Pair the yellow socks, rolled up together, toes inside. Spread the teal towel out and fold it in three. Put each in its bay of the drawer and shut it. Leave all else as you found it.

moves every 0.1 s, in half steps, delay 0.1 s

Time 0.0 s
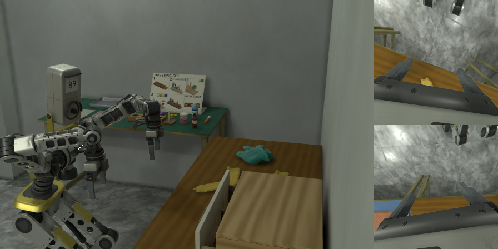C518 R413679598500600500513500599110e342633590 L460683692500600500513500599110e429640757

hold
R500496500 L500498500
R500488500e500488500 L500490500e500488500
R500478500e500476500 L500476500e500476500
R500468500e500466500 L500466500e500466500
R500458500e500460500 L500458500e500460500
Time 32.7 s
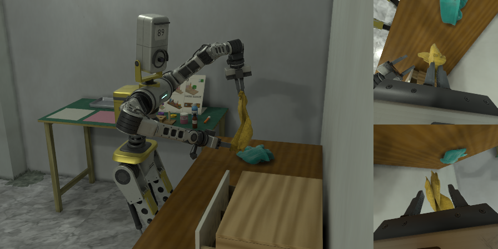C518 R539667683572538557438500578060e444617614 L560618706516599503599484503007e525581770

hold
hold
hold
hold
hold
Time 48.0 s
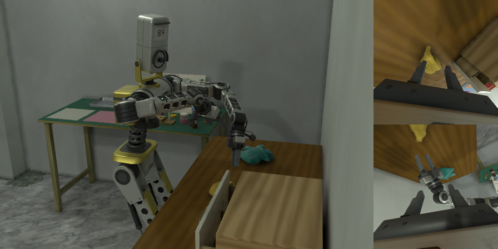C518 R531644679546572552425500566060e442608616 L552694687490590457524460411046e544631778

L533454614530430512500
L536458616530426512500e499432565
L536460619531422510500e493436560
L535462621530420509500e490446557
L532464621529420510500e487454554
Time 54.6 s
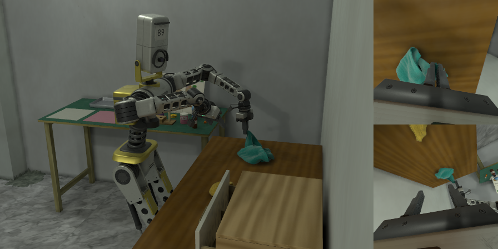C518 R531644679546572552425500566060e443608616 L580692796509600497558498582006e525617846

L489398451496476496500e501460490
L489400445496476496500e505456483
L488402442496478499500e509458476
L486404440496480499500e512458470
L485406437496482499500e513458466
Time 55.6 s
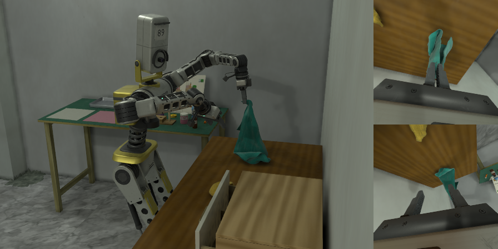C518 R531644679546572552425500566060e443608616 L573640763514599494525503597006e530593828

L484412430497486500500e502452436
L484412430496486502500e498454432
L484412430494486500500e495454429
L484412430496486499500e491456425
L484410430496484499500e486458418
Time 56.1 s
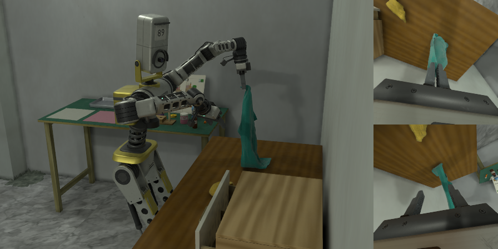C518 R531644679546572552425500566060e443608616 L568616744515599492512507599006e529580809

L484414430494484500500e483464416
L484420433496486502500e478468413
L486448440497490500500
L489480448499492499500
L493518466499494499500
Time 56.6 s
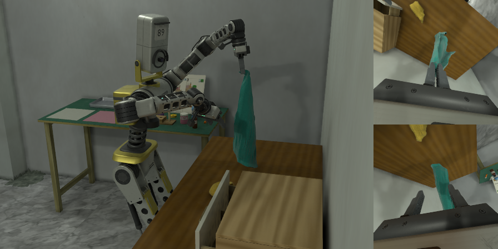C518 R531644679546572552425500566060e443608616 L564598728515598491500510600006e525574791

L497544483
L500548494
L500538497
L500522497
hold
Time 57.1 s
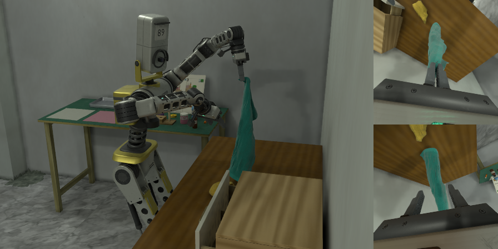C518 R531644679546572552425500566060e442608616 L563607723516598490498510599006e527576791

hold
hold
hold
hold
hold
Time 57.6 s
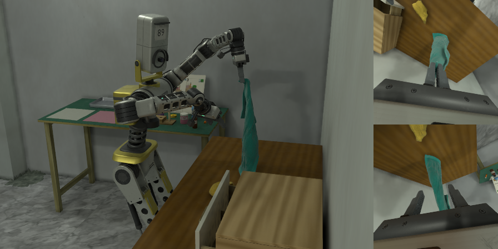C518 R531644679546572552425500566060e442608616 L563607723516598490498510599006e527577791

hold
hold
hold
hold
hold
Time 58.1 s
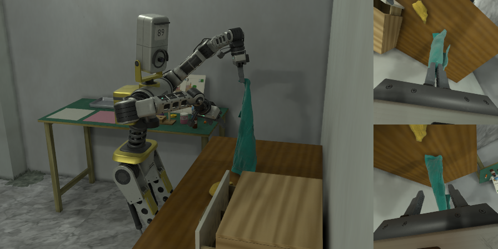C518 R531644679546572552425500566060e442608616 L563607723516598490498510599006e527576791

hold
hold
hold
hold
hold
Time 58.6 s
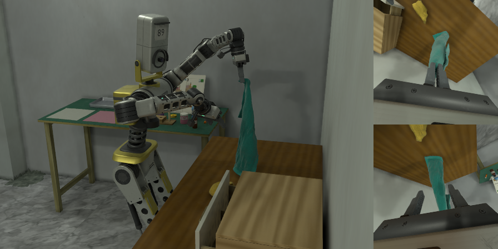C518 R531644679546572552425500566060e442608616 L563607723516598490498510599006e527576791

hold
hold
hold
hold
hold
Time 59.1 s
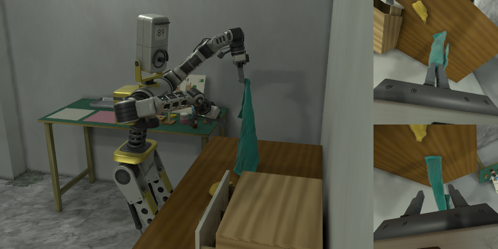C518 R531644679546572552425500566060e442608616 L563607723516598490498510599006e527576791

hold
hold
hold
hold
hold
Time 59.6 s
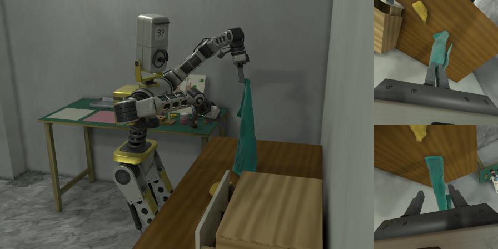C518 R531644679546572552425500566060e442608616 L563607723516598490498510599006e527576791

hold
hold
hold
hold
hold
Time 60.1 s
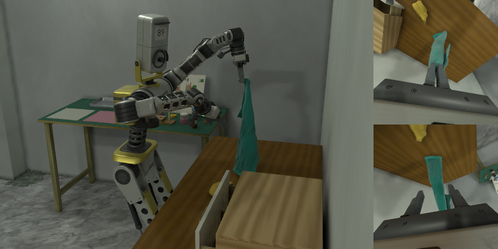C518 R531644679546572552425500566060e442608616 L563607723516598490498510599006e527576791

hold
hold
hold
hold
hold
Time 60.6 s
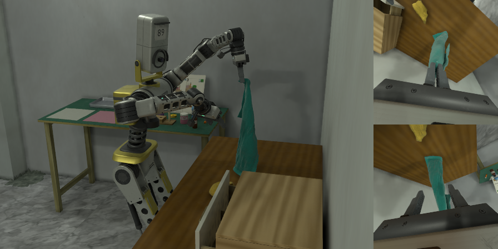C518 R531644679546572552425500566060e442608616 L563607723516598490498510599006e527576791

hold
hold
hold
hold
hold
